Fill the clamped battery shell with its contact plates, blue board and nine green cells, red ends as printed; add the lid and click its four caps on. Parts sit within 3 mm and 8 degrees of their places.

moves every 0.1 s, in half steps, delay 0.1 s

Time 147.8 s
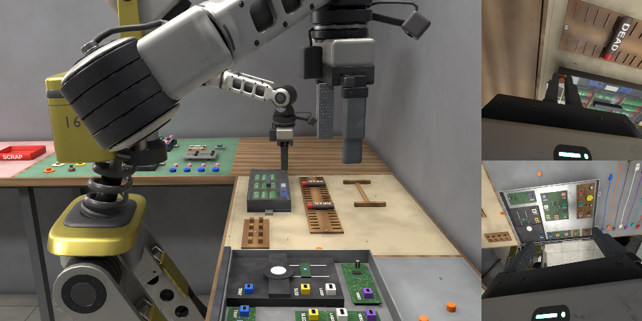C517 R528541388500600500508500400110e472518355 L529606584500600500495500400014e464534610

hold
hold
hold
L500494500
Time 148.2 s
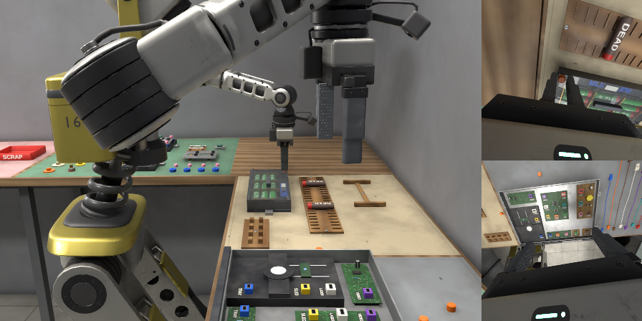C517 R528541388500600500508500400110e472518355 L529606584500600500495500400019e464534610

L500488500
L500486500
L500490500
L500494500
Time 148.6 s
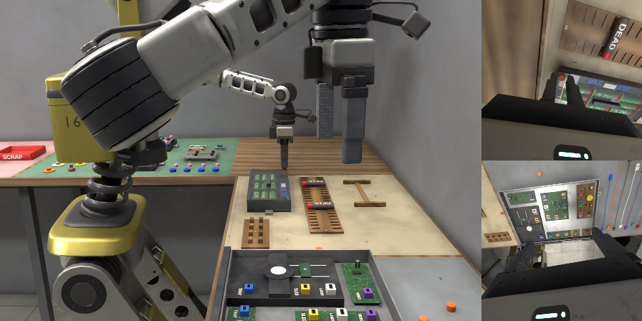C517 R528541388500600500508500400110e472518355 L529604584500600500495500400019e463533610

hold
hold
L500500500500500500481
hold
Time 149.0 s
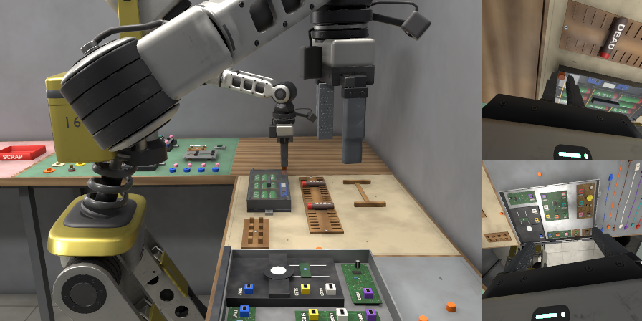C517 R528541388500600500508500400110e472518355 L529604584500600500495500400018e463533610

hold
hold
L500502500
L500512500
L500522500
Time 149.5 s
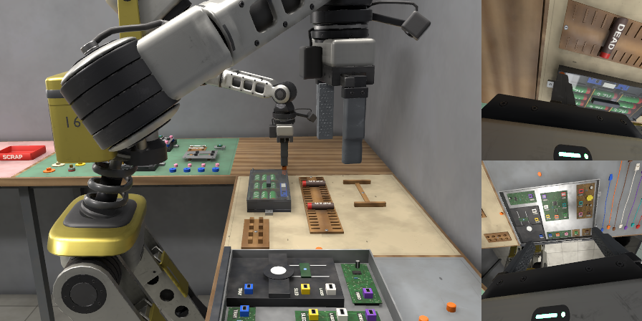C517 R528541388500600500508500400110e472518355 L529605584500600500495500400000e463533610

L500526500
L500534502
L498534502
hold
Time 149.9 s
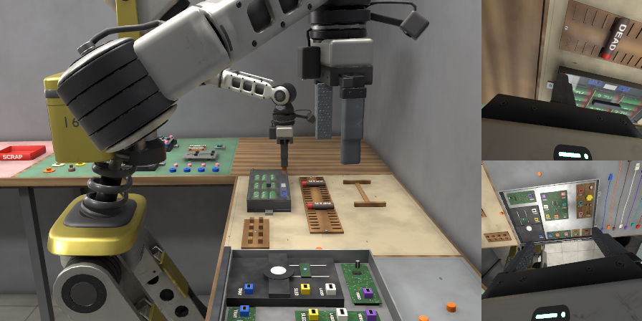C517 R528541387500600500508500400110e472518355 L529605584501600501495501400000e463534610

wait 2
L498514500
L500492496
L502464476
L504440450500500500530
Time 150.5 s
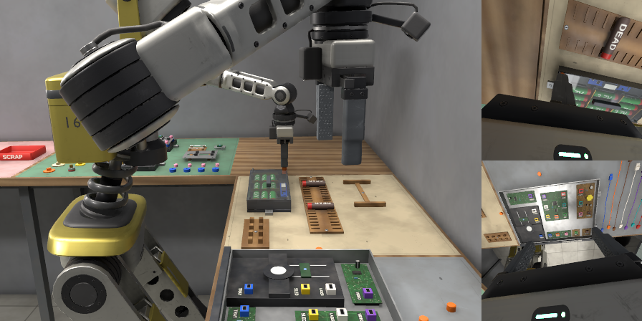C517 R528541388500600500507500400110e472518355 L529604584500600500495500400000e464533610

L504454420
L508484398
L508500388
L507500386e572500471
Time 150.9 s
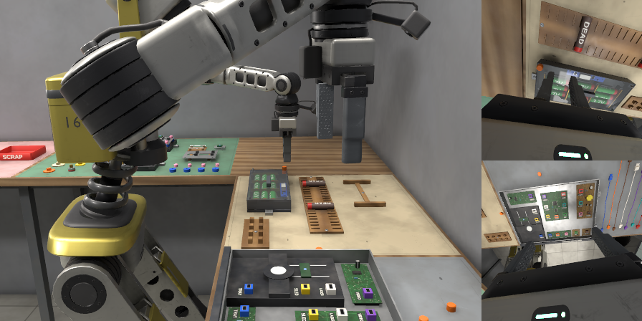C517 R528540388500600500507500400110e472518355 L530596569500600501495501400030e470533608

L507500386e575498465
L509500386e577504458
L507500386
L506500388
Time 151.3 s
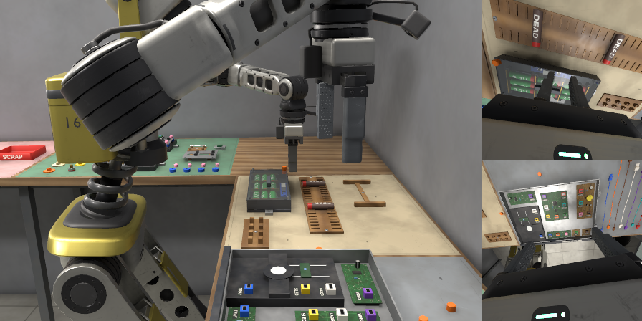C517 R528540388500600500508500400110e472517355 L532596541499600501495500400030e491534597

L508500388
L508500388
L509500386
L507500386e563504410
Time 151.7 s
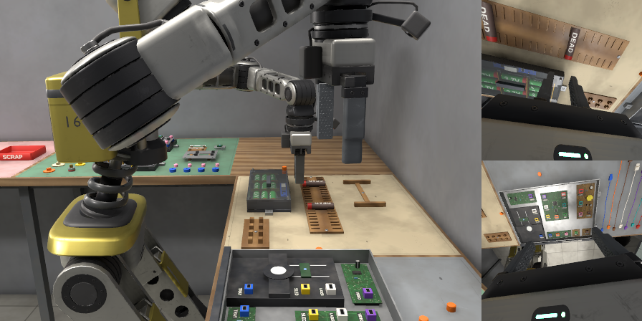C517 R528541388500600500508500400110e472517355 L533596520499600501495501400030e503536586

L506500388e555500408
L506498388
L508500388
L509500386
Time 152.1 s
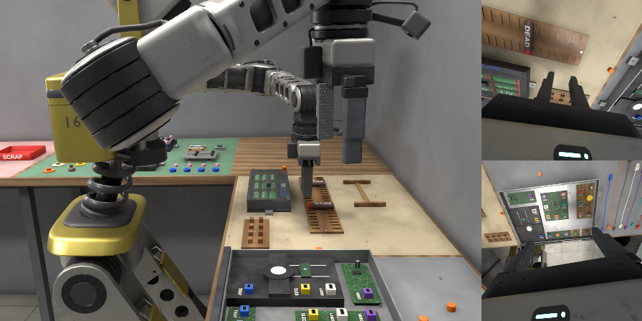C517 R528541388500600500508500400110e472517355 L534596493499600501495501400030e517538560

L507500386
L506504392
L506526416
L504546446e498520448
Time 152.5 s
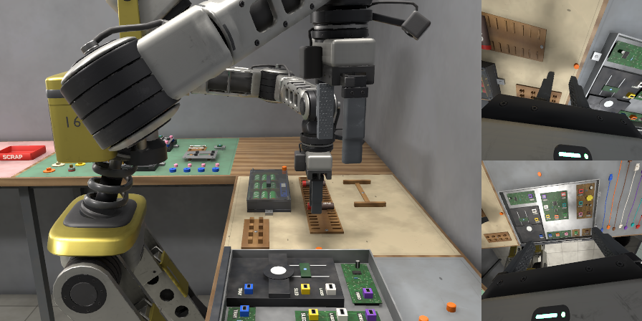C517 R528541388500600500508500400110e472517355 L536597470499600501495500400030e521540538

L502548474498502498500e498514472
L501536492e496516494
L502520500e498512500
hold
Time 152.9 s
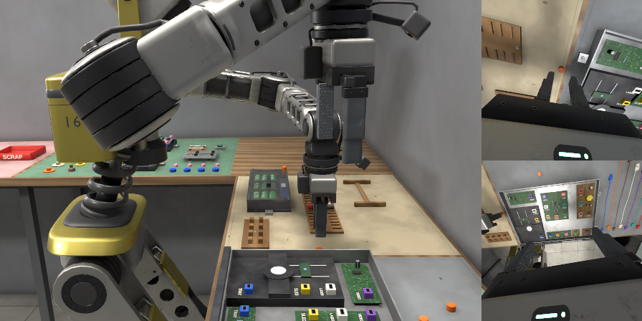C517 R528540388500600500508500400110e472517355 L536605465500600500494500400030e520543535

hold
hold
hold
L500512502
L500524504
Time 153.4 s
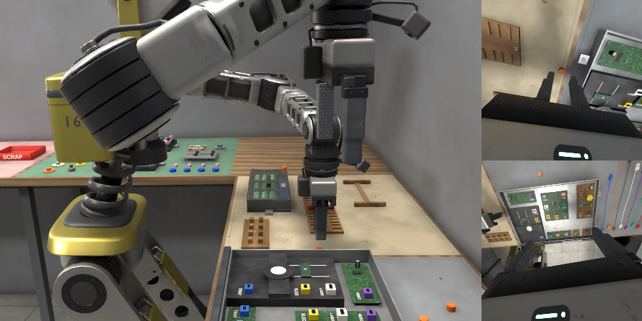C517 R528541388500600500508500400110e472517355 L536606465500600500494500400030e520544535

L500534504
L500538502
L500534500
L500524500
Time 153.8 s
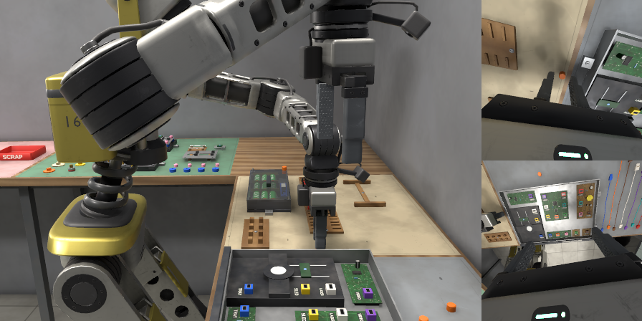C517 R528541388500600500508500400110e472517355 L536613465500600500494500400030e519548535

L500512500
hold
hold
L500500500500500500470
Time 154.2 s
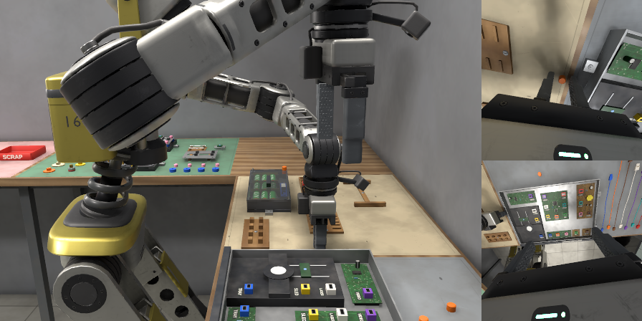C517 R528541388500600500508500400110e472517355 L536616465500600500494500400030e519548535

hold
hold
hold
L500496500
